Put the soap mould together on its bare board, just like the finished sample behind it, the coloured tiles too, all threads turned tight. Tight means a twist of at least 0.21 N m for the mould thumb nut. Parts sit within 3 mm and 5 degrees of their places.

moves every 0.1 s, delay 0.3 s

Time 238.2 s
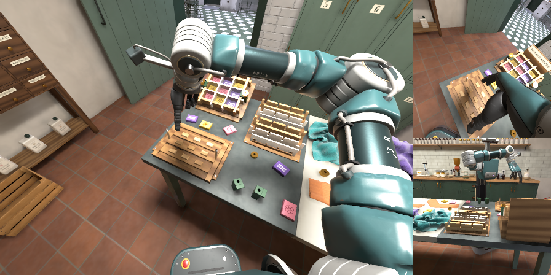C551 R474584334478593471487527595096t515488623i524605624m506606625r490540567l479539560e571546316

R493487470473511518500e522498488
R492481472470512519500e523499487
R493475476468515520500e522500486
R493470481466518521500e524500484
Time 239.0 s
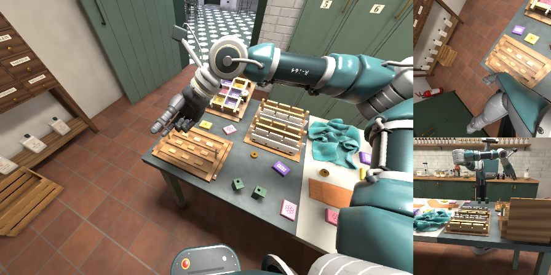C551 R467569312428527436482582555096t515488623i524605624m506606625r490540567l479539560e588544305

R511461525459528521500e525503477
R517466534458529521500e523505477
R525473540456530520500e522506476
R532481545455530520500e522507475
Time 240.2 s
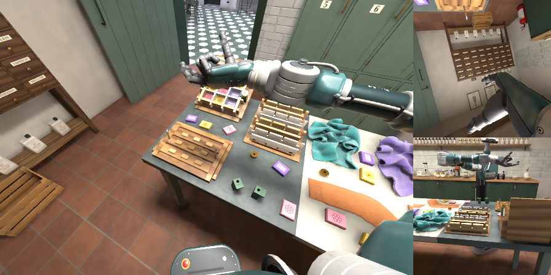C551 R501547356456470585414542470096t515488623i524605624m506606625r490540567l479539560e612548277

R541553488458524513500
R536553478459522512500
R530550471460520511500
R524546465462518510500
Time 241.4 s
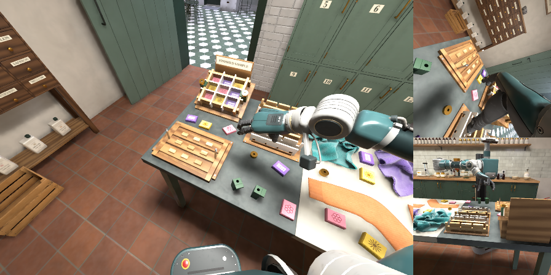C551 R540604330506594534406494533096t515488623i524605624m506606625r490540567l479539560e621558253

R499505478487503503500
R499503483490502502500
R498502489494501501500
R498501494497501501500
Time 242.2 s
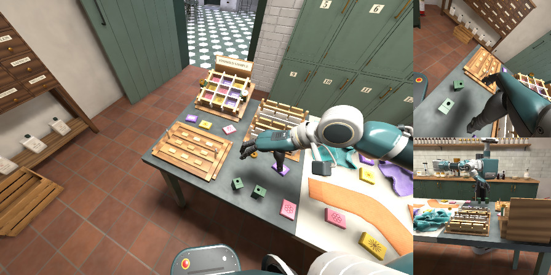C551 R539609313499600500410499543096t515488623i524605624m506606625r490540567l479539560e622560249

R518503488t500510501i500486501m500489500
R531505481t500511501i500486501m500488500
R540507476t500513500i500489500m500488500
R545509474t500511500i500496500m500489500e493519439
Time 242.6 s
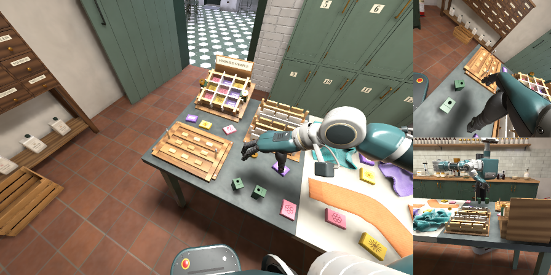C551 R543610311499600500410499543092t515492624i524598626m506602625r490540567l479539560e622561243

R546510473500499500500t500506500i500496500m500495500
R545512473500499501500i500500499m501500500
R545514473t500507500i500496500m500498500r500501499l500500499
R545515474t500501500i500499500m500498500l500501500e484508458
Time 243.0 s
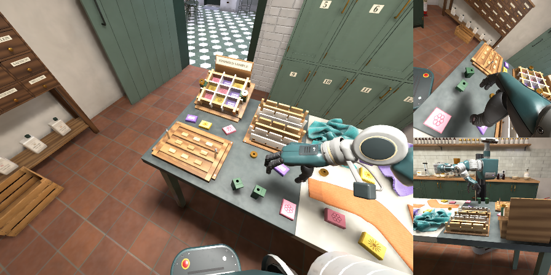C551 R561614302499600501410499543067t515506624i524588626m506588625r490540567l479539560e619568221

R545516474t500507500i500496500m500495499l500500499e483510463
R545517474t500498500i500501500m500499500l500500501
R544518475500500500500
R540519478
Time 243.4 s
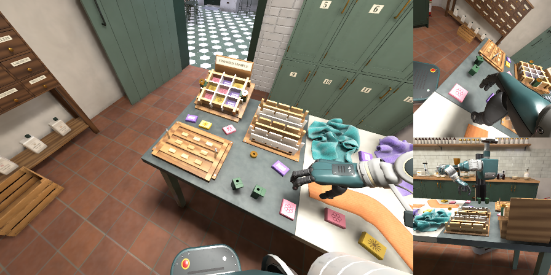C551 R582620290499600501410498543059t515510624i524584625m506585625r490541566l479539559e613572203

R535518481
R525516486t500499500e495505494
R515514492
R506509497
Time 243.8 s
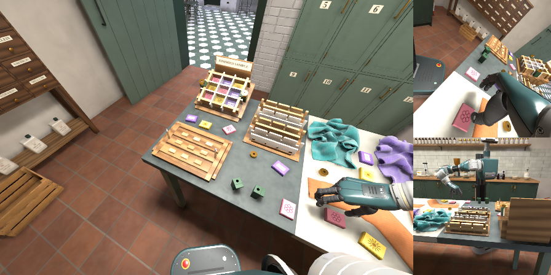C551 R598628281498600501410498543063t515508624i524586625m506586625r490541566l479539560e608573195

R501504499
R499501500
hold
hold
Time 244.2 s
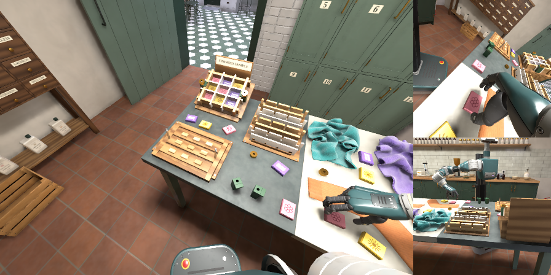C551 R601631280499600501410498543063t515508624i524586625m506586625r490541566l479539560e607574193

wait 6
R499505501
R499511501500501500500
R500514501
R500514501
R499511500500500500500
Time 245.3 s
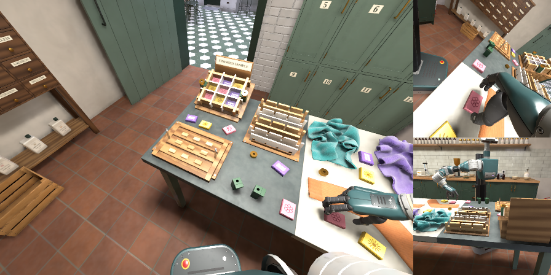C551 R601633280499600501410498543063t515508624i524586625m506586625r490541566l479539560e607575194

R498508500
hold
hold
hold
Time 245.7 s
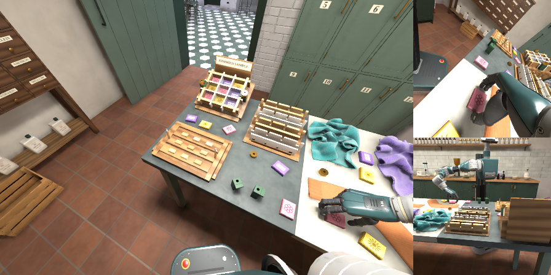C551 R601638280498600501410498544063t515508624i524586625m506586625r490541566l479539560e607575194

R499501500t500505500i500495500m500495500
hold
Rt500505500i500495500m500495500
Rt500504500i500495500m500495500
Ri500498500m500498500l500500499
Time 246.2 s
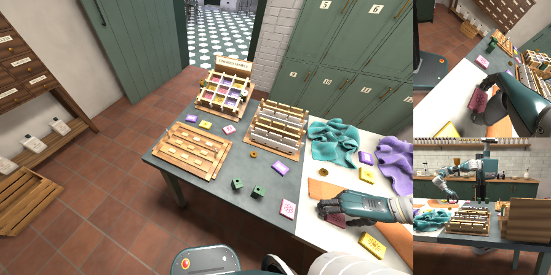C551 R601639280498600501410498544059t515509624i524584625m506584625r490541566l479539560e607575194

R499500501t500509499i500496500m500496499r500500498l500500498
Rt501517498i499493499m500493498r500500497l501500497
Rt501520497i499491499m500491498
Ri499491499r500500497l501501497
Rl502498500
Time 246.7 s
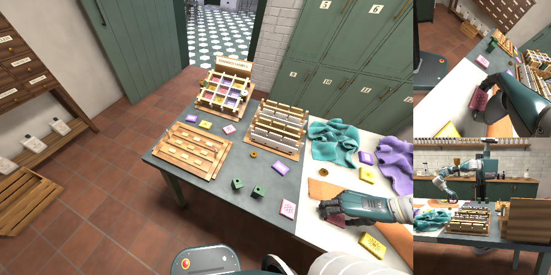C551 R601639280498600501410498544050t515514624i524579625m506579625r490541564l479539558e607575194

hold
Rl501498500
Rl501498501
hold
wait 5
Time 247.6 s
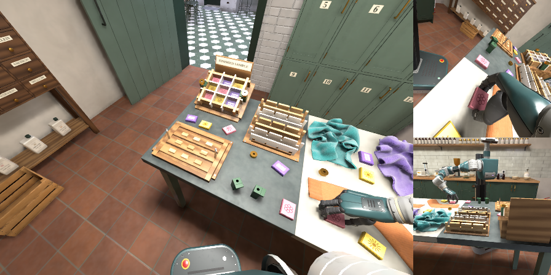C551 R601639280499600501410498544049t515515624i524579625m506579625r491540562l481536558e607575194

R496489502
R491479505
R478475512e503499504
R465478519
R455480525
R451481527
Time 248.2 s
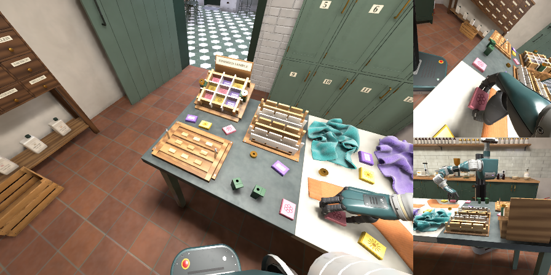C551 R595631283498600501410498544049t515515624i524579625m506579625r491540562l481536558e608574195

R449482528e516495530
R449482528e517495536
R449482528e517493542
R449483528e517489547
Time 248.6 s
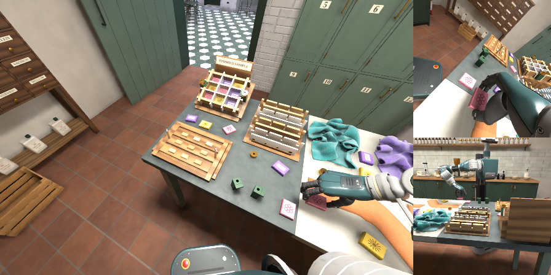C551 R578625292499600501410498544049t515515624i524579625m506579625r491540562l481536558e613572204

R448485528501500499500e515486555
R448486528e512485560
R448487529
R448488529
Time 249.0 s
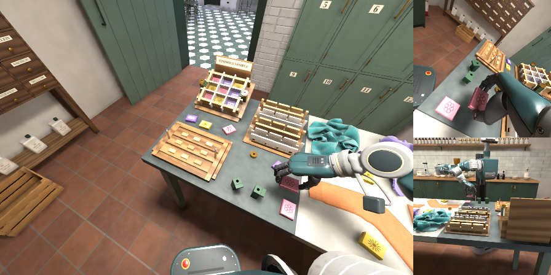C551 R558618304499600501410499544049t515515624i524579625m506579625r491540562l481536558e620568224

R448490529
R448490529
R448491529501501500500
R447491529
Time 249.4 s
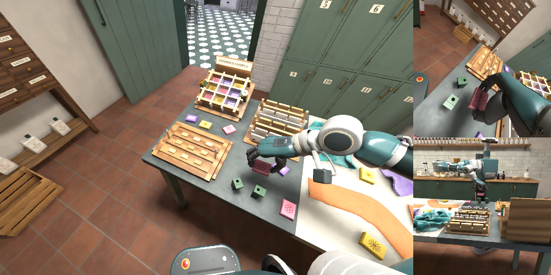C551 R536613315499600501410499543049t515515624i524579625m506579625r491540562l481536558e621559253

R447494529e468478563
R447497529
R448501529
R448506528
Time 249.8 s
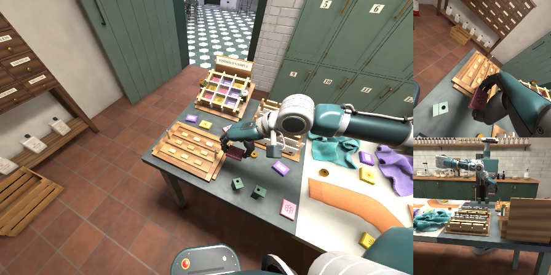C551 R513610328499600501410499544049t515515624i524579625m506579625r491540562l481536558e611550281

R451516527e456499544
R455525526
R462532522
R469534518502501499500
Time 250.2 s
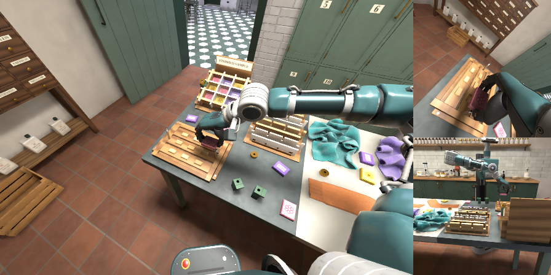C551 R494612337499600501410499543049t515515624i524579625m506579625r491540562l481536558e593546301

R479530512
R488523507501500500500
R496513503
R499506501
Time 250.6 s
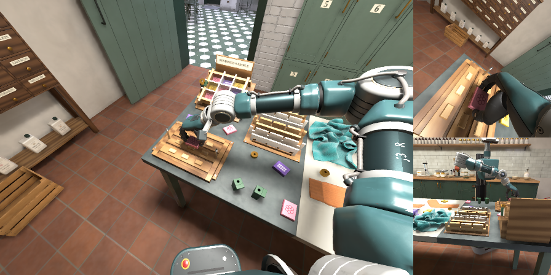C551 R481625344500600501410499544049t515515624i524579625m506579625r491540562l481536558e579551312

hold
hold
hold
hold
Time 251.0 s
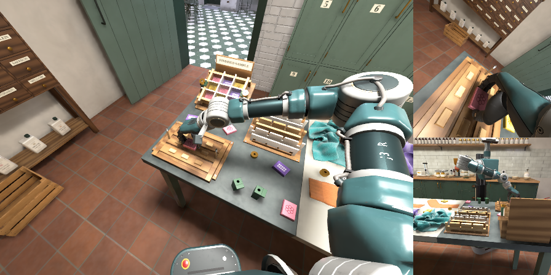C551 R480628346499600502410498544049t515515624i524579625m506579625r491540562l481536558e578554313

hold
R499500499
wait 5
R500500497
hold
hold
hold
R498501499500501501500
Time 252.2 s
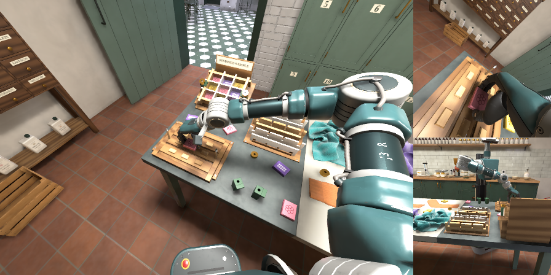C551 R480629345499600502410498544049t515515624i524579625m506579625r491540562l481536558e578554313

R498503499499501503500
R499505499
R499507499
R499508498
R499508499e496501502
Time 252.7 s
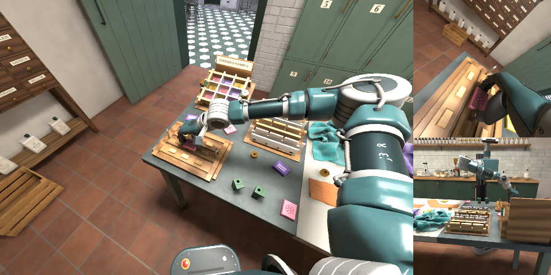C551 R480630345496600501410496544049t515515624i524579625m506579625r491540562l481536558e579555313

R499505499e498500501
R499503499
hold
R500501499
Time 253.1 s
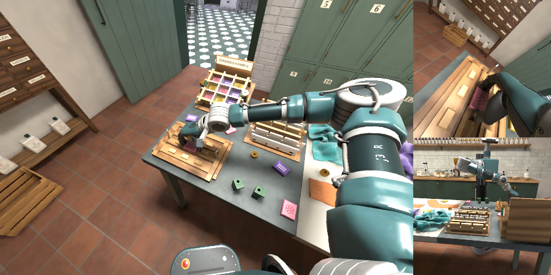C551 R480633345496600500410496544049t515515624i524579625m506579625r491540562l481536558e578556313

hold
hold
Rt500509499i500496500m500496499l500500501
R500500499t500499500i500499500m500499500l500500501
Ri500501500m500501500l501500500
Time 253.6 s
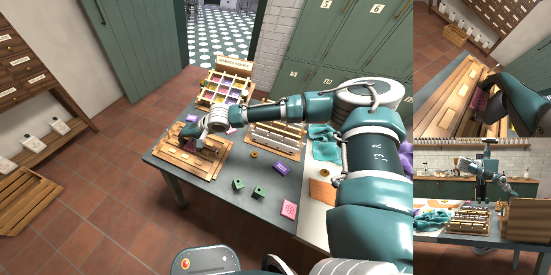C551 R480633345496600500410496544050t515515624i524580625m506580625r491540562l480536558e578556313

Rt500498500i500502500m500501500l500500499
Rt500498500i500502500m500502500
R499497499t500497500i500503500m500503500
R499488498t500493500i500505500m500506500r500500502l500501501
R501476497500499500500t500494500m500504500l500501500
R510464492500495500500t500497500
R520457486500491500500r500500502l500501500
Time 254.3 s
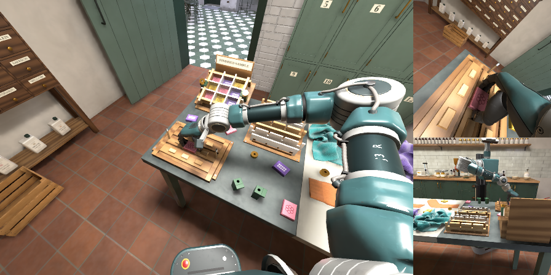C551 R480632345496600500410496544056t515511624i524583625m507583625r491540561l480536557e578555313

R531458479500488500500l500501500
R538465474499485500500r499500502
R544477471499483500500r499500502l500501501e540500465
R547489469499481500500e541507461
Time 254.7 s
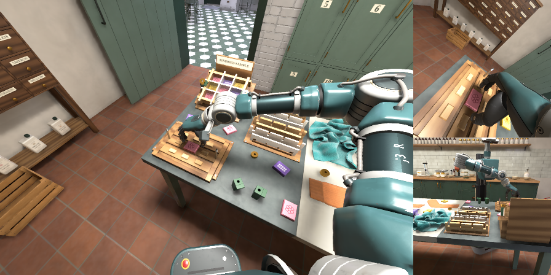C551 R487616340496600501406496535064t515507624i524586626m507586625r491540564l479537558e588548306

R549497468499480500500r500500501l500501501e538511459
R550501467499480500500
R550503467499480500500l500501501
R550504467499480499500
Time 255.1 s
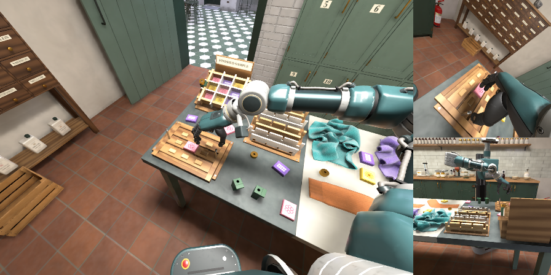C551 R506610329496600500401496511064t515507624i524586626m507586625r490540566l479538559e604550291

R550505467500480499500
R550505467500480500500
R550506467499480500500
R550507468499480500500
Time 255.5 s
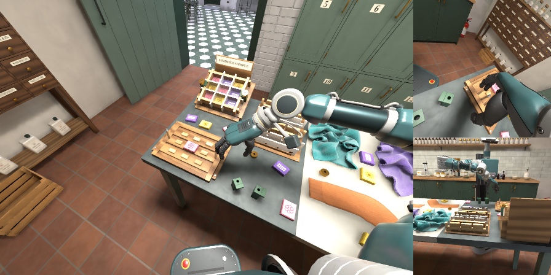C551 R524611318497600499401497487064t515507624i524586626m507586625r490540566l479539560e615555274

R550508468499480499500
R550508468499480499500
R550507468499480499500
R551508468500481499500
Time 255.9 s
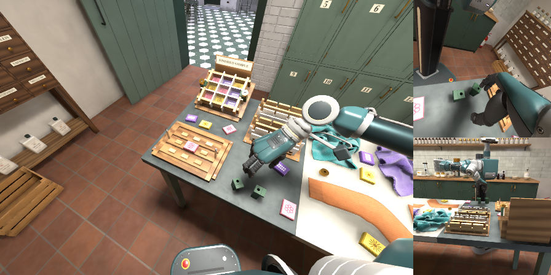C551 R544614306497600499408497461064t515507624i524586626m507586625r490540566l479539560e620558256

R551508468500485499500
R551509467499490499500e499507454
R550510467499495499500
R550510468
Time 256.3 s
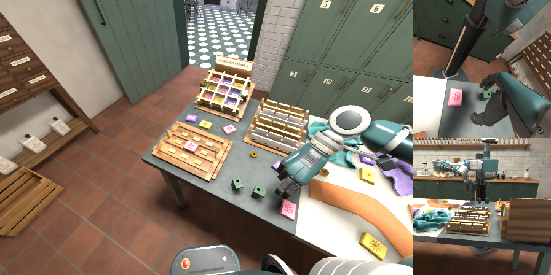C551 R567617292498600499423498437064t515507624i524586626m507586625r490540566l479539560e622560240

R550510468
R550511468
R550512468500500499500e493486468
R550511469e493481476
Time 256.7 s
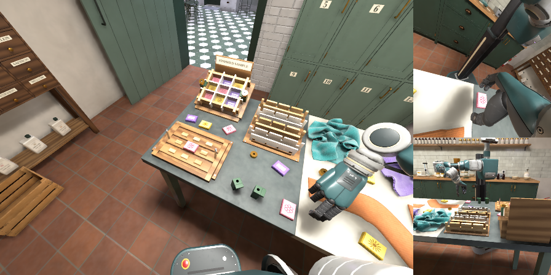C551 R585621281498600499425498433064t515507624i524586626m507586625r490540566l479539560e620562222

R547511470e494478483
R542511473e496480491
R531512480e498487496
R519511488e499497498
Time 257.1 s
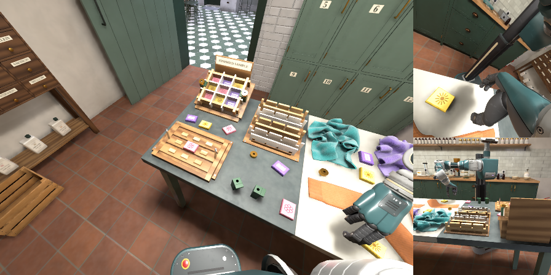C551 R605626269498600499425498433064t515507624i524586626m507586625r490540566l479539560e617556211

R508508495
R503503498
hold
R499500500
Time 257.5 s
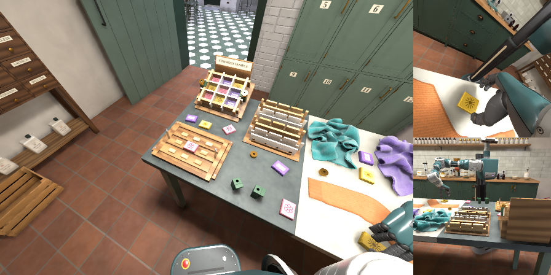C551 R617630262498600499425498433064t515507624i524586626m507586625r490540566l479539560e616553209

hold
hold
R499500500
hold
R499500500
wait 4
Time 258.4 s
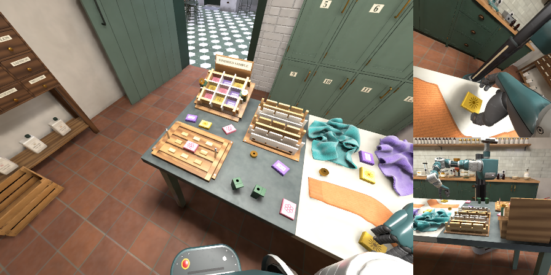C551 R618631262499600499426498433064t515507624i524586626m507586625r490540566l479539560e616552209

R499500501
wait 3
R500506501t500506500i500495500m500495500
R502513501500501500500
R502517501m500495500
R500515501i500499500m500499500
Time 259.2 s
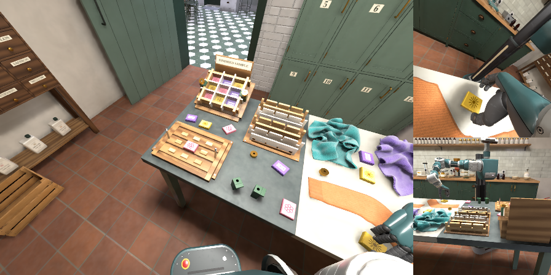C551 R618631262499600499426498433064t515507624i524586626m507586625r490540566l479539560e617553210

R499511500t500509499i500496499m500496499r500500498l500500499
R499507500t500503500i500498500m500498500r500500499l501500500
Rt500499500i500499500m500499500r500500501
R499501500m500501501r500500501l500500501
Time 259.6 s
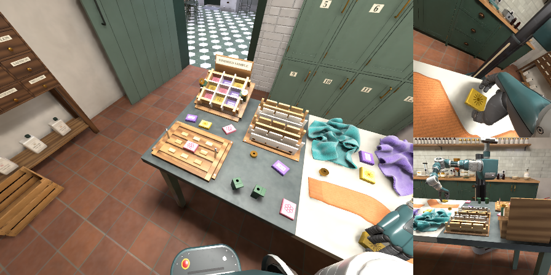C551 R618637263499600499425498434053t515513624i524582625m506581625r490540566l479539560e618553213

Rm500501500
Rt500498500
Rt500498500
Rt500505500i500495500m500495500
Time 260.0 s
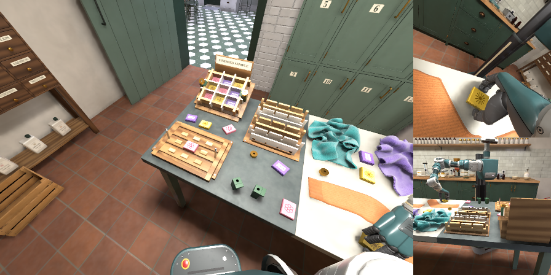C551 R618639262499600499425498434050t515514624i524580625m507580625r490540566l478539560e618553213

R499501500
Ri500495500
Rt500505500i500496500m500496500
hold
hold
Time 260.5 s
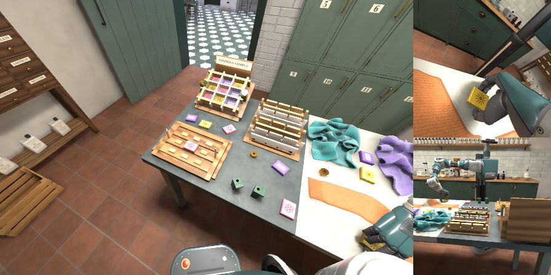C551 R619639262499600499425499434044t515516624i524575625m506575625r490540566l478539560e618553213

Rt500501500
Rt501508499i499496499m500497499r500500499l501500499
Rt501515498i499493499m500493498r500500497l501500497
Rt501519496i499491498m500492497l502498499
Rt501518497m499493498l502498499
hold
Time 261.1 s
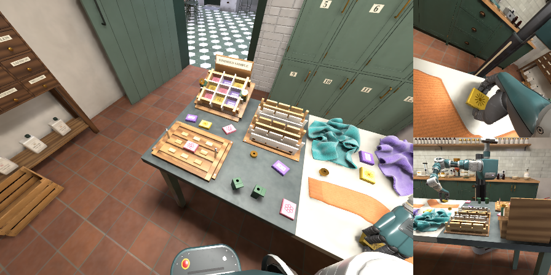C551 R619639262499600499425499434039t515517624i523572625m506572625r490540566l479539560e618553213

Rl501498500
hold
Rt501517497
hold
hold
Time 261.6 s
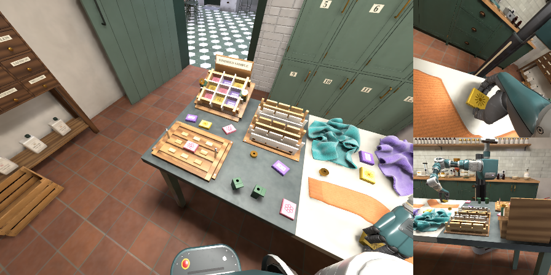C551 R619639262499600499425499434037t515519624i523571625m506571625r490540563l480535558e618553213

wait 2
R497491502500501501500
R494481504500502501500
R488478512500506500500
R481482520499511500500
R474487529499516500500
R470489533500519500500
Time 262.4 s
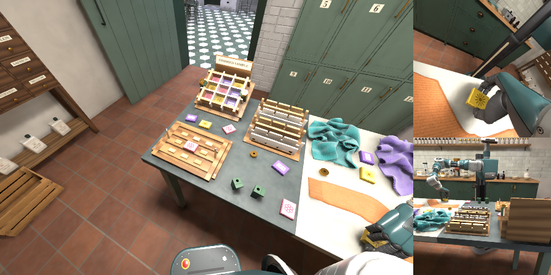C551 R615632266499600499421499438037t515519624i523571625m506571625r490540563l480535558e617553212

R467489534500520500500e504507511
R466489533500520500500e503508510
R466490532500520500500
R466491531500520500500
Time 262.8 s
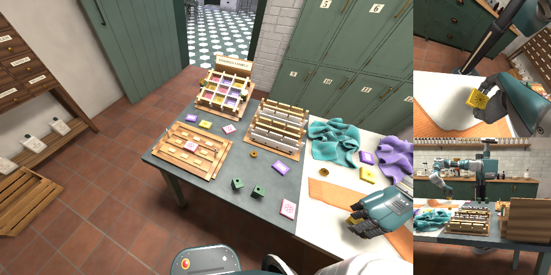C551 R605629277498600499409498458037t515519624i523571625m506571625r490540563l480535558e618555215

R466490531501520500500
R465491531501520500500
R465491530500520499500
R464491529500521499500
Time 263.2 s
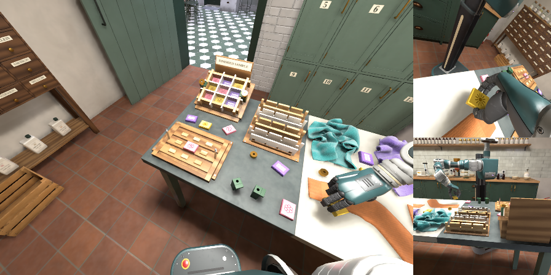C551 R592625289498600499401498484037t515519624i523571625m506571625r490540563l480535558e620557219

R464491528501521500500
R464491528501520500500
R463492527501520500500
R463492527501520500500
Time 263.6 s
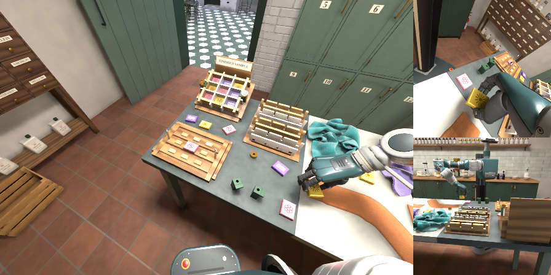C551 R578621301498600499401498513037t515519624i523571625m506571625r490540563l480535558e621557225

R463492525501520499500
R462492525500520499500
R461493524500521499500
R461493524501521500500
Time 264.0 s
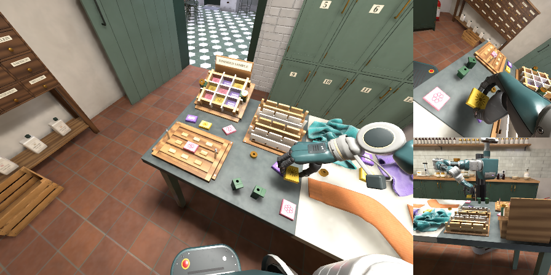C551 R563618312498600500408498540037t515519624i523571625m506571625r490540563l480535558e622556233

R461493522501520500500
R461492522501520500500
R460493521501521500500
R459493521501521500500
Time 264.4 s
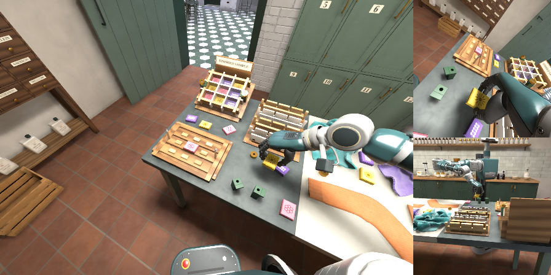C551 R546615323498600500425498566037t515519624i523571625m506571625r490540563l480535558e622558246

R459493520501521500500
R459493520501521500500e479503557
R458493518501521500500
R458493517501520499500
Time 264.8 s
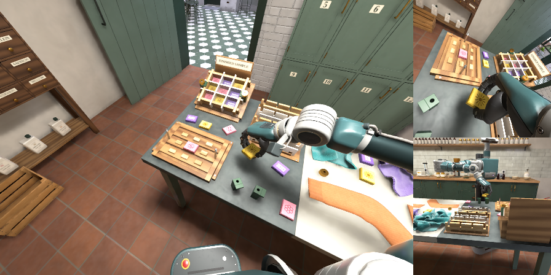C551 R531612330498600501443498582037t515519624i523571625m506571625r490540563l480535558e617561267

R457494517501520500500
R457497517501520500500
R457500515501521500500
R457501515501521499500
